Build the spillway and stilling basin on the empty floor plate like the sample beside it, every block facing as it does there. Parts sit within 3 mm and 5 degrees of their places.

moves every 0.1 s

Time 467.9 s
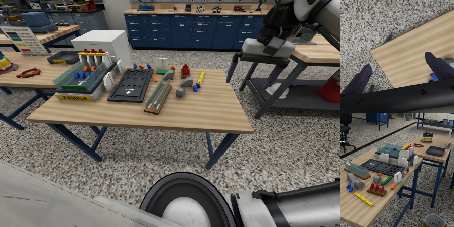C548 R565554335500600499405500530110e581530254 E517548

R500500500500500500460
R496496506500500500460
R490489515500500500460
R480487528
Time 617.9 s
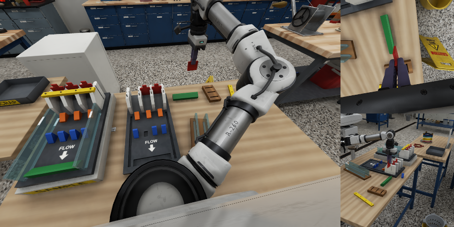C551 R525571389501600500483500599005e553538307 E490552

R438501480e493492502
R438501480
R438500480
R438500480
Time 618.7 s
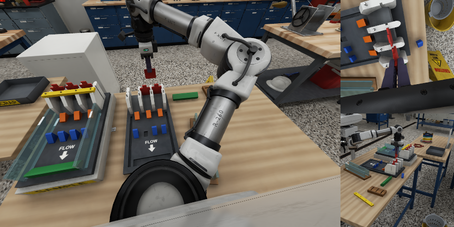C551 R471571372501600500483500599005e538532315 E490552

R445508482e473510521
R453514485
R470521490
R486525495
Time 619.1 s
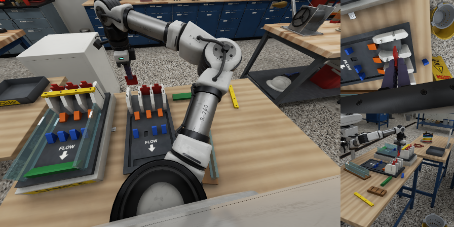C551 R452577366501600500483500599005e529535323 E490552

R496521499
R499514500
R500507500
R501503500
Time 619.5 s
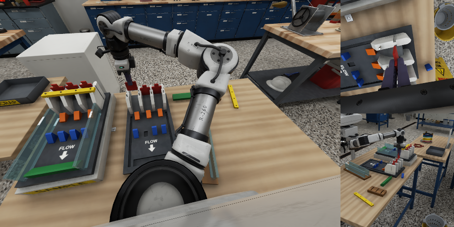C551 R450584365500600500483500599005e529538324 E490552

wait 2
R500500500
hold
R500501500
R500502501
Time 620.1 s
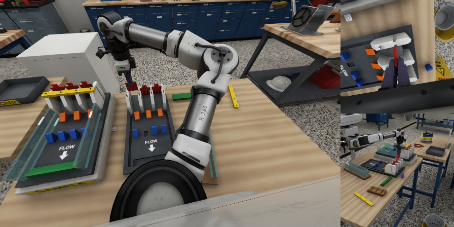C551 R450584366500600500483500599005e529538324 E490552

R500504501
R500505501
R500505500
R500505500
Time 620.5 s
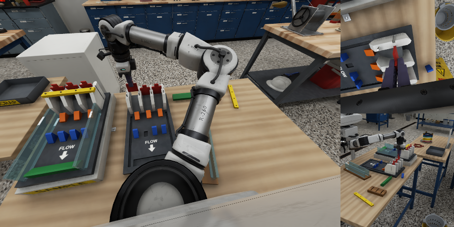C551 R450586366500600500483500599005e530539324 E490552

R500505500
R500503500
hold
hold
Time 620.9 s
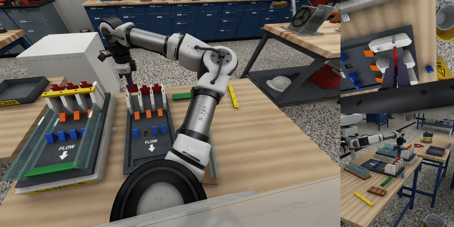C551 R450587366500600500483500599005e530540324 E490552

R500508500
R500517500
R500518500
R500513500
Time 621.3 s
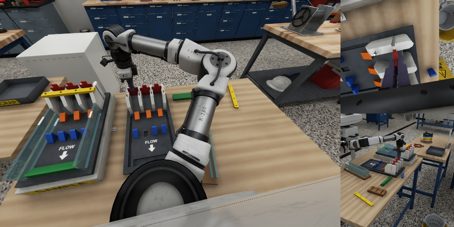C551 R450593366500600500483500599005e530542325 E490552

R500507500
R500502500
hold
hold
R500500500500500500511
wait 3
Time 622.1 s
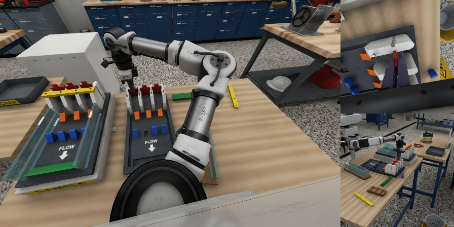C551 R451594366500600500483500599010e531543325 E490552

hold
hold
R500493500
R500480500
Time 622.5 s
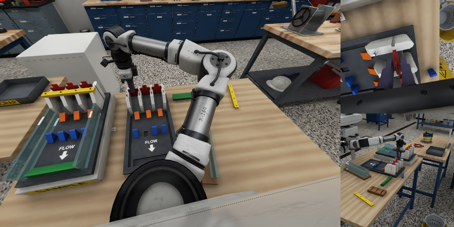C551 R450592366500600500483500599016e531542325 E490552

R507472508500498500500
R520472523500496500500
R532480537500495500527
R539490545500493500500
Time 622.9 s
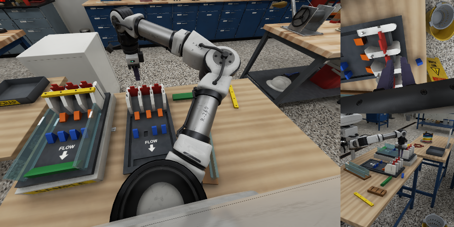C551 R460582377500600500477500597016e531540324 E490552

R540504547500492500500
R539518545500492500500
R532531538500492500500
R523542527501492499500
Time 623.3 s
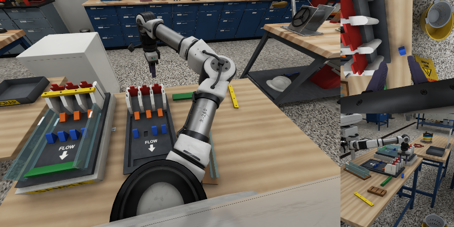C551 R476591394500600499465501594043e532546326 E490552

R513545516501494499500
R506541508501496500500
R502531503
R501521501500499500500
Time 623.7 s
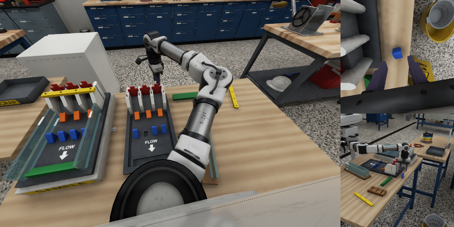C551 R478606397500600500460500592043e534555327 E490552

R500512500
hold
hold
R500500500
hold
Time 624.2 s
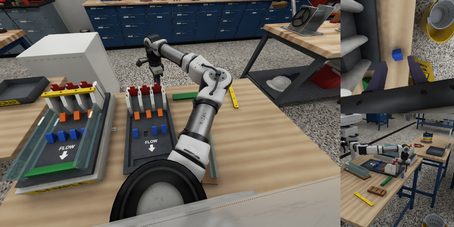C551 R478609398500600500460500592043e535556327 E490552

R500505500
R500514500
R500521501
R500523501
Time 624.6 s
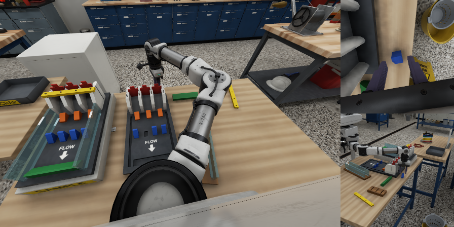C551 R478614398500600500460500592043e535559328 E490552

R500521500
R500515500
R500509500
hold
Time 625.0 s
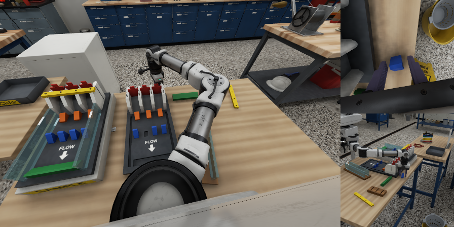C551 R478621398500600500460500592043e535562328 E490552

hold
R500500500500500500460
R500500500500500500460
R500500500500500500460
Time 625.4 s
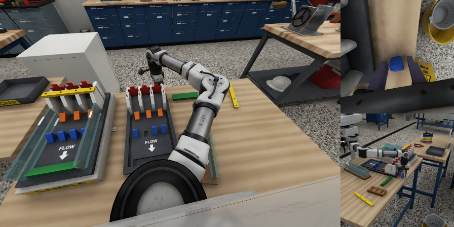C551 R479621398500600500460500592033e535562328 E490552

R500500500500500500460
hold
hold
R500499500
R500494500
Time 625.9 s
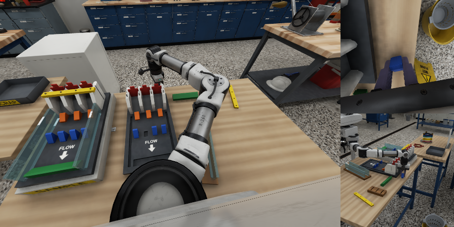C551 R479621398500600500460500592021e535562328 E490552

R500489500
R500487500
R499488500
R499493500
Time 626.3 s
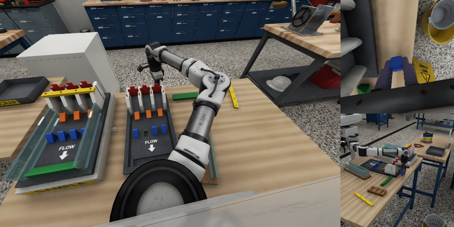C551 R478616398500600500460500592021e535560328 E490552

R500497500
hold
hold
R500487500
R500472500500501500500
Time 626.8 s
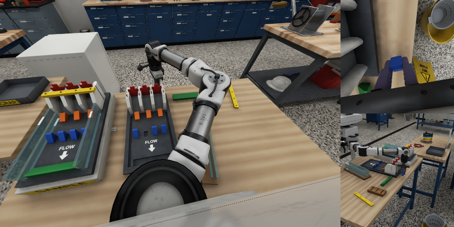C551 R478613398500600500460500592021e535558327 E490552

R500456498500503500500
R500446496500507500500
R499443487500515500500
R497446475500522500500
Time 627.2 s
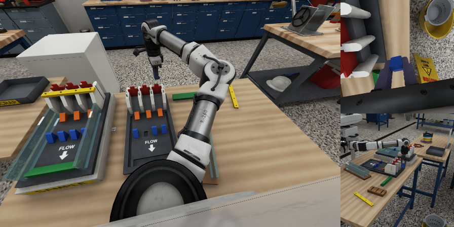C551 R478592395500600500472500596021e534548325 E490552

R496458459500528500500
R494472447499531500500
R494486440499534501500
R493495437499536501500e526488475
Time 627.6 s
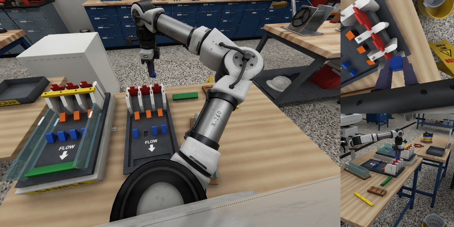C551 R476578374500600501517499599021e542536315 E490552

R493499436499537501500e524495478
R493501437499538501500e522503483
R493502437499538501500e519499482
R493503437498537501500e516501485
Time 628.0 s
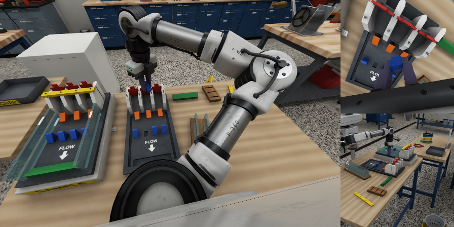C551 R472578347499600501567499575021e552535306 E490552

R493508437498535500500e514504489
R494517441499533500500e512507492
R495532451499530501500e510512496
R496546463499526501500e508522504
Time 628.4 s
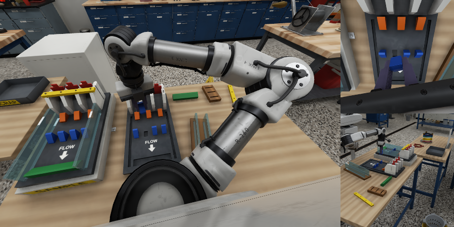C551 R470586323500600501594500534021e557537302 E490552

R497552479499518501500e505524508
R498550492500510500500
R499542498500504500500
R500533500
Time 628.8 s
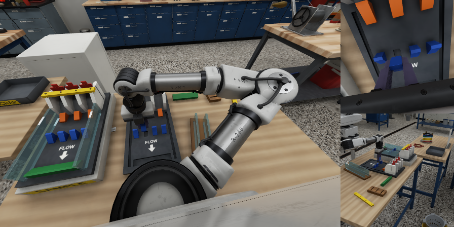C551 R469607317500600501599500516021e558545305 E490552

R500522500
R500513500
R500506500
R500503500
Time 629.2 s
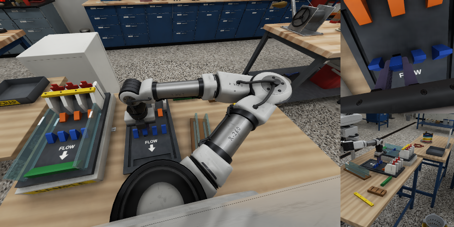C551 R469614317500600501599500516021e558548307 E490552

hold
hold
hold
R500502500
R500505500
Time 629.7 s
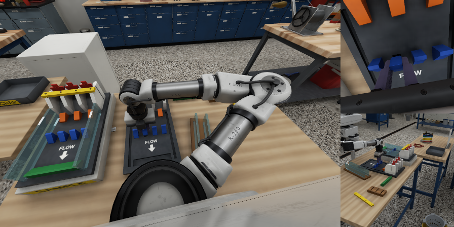C551 R469614317500600501599500517021e558548307 E490552

R500506500
R500506500
R500506500
R499506500
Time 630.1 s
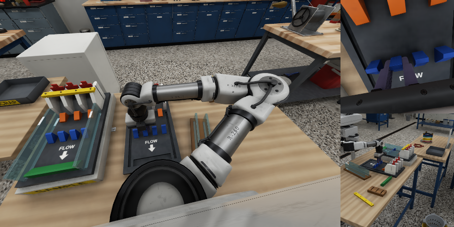C551 R469617317500600501599500517021e558549307 E490552

hold
R500501500
hold
hold
R500501500500500500510
R500501500500500500509
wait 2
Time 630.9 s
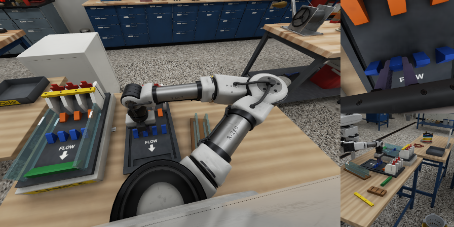C551 R469618317500600501599500517021e558549308 E490552

hold
R500500500
R500492500
R500478500
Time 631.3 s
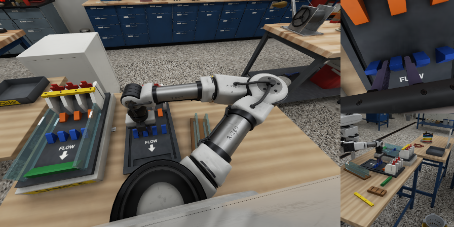C551 R469617317500600501599500517030e558549307 E490552

R511471506500501500500
R531473516500502500500e523500471
R548481526500503500514e532509461
R556490530500503500500e532514458
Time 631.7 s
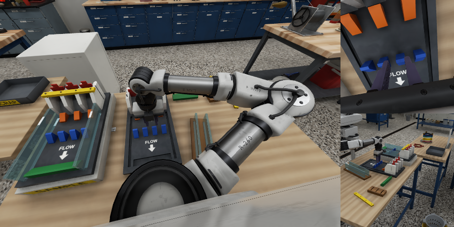C551 R480606323500600501599500514030e567549296 E490552

R559495531500503499500
R560498531500504499500
R560500532500504499500
R559501532500504500500
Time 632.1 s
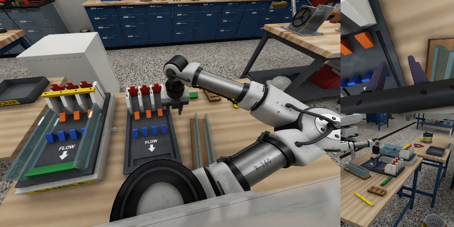C551 R506604336500600500600500509044e576554280 E490552

R559501532500505500500
R559500532500505499500
R560500533500505499500
R560501532500505499500
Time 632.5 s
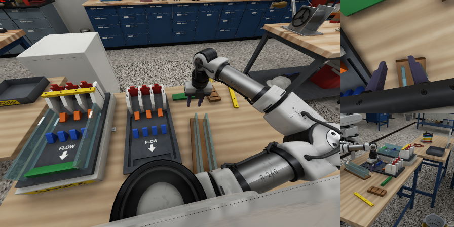C551 R531604349499600499600501502044e579557274 E490552

R559501532501505499500
R559501532501505499500
R559501533500505499500e497506512
R559501533500504500500
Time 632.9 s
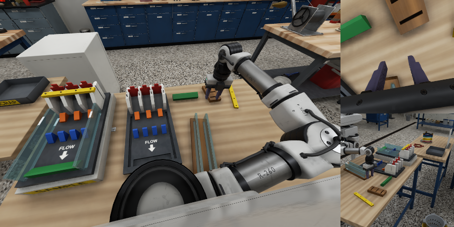C551 R557604362499600500600501494044e579559276 E490552

R559502533500504499500
R559502533501504499500
R557503532501504499500
R554507531500503499500
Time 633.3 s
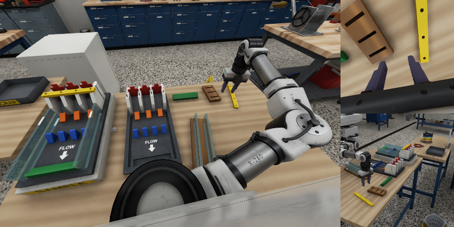C551 R583605375499600500599501488044e575560287 E490552

R546510527500502499500
R537513522501502499500
R525515515
R512516509
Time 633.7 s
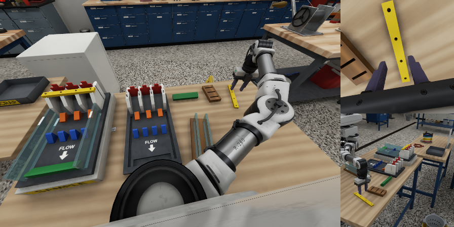C551 R599610384498600500599502485044e567562301 E490552

R503512504500500498500
R500505502
hold
hold
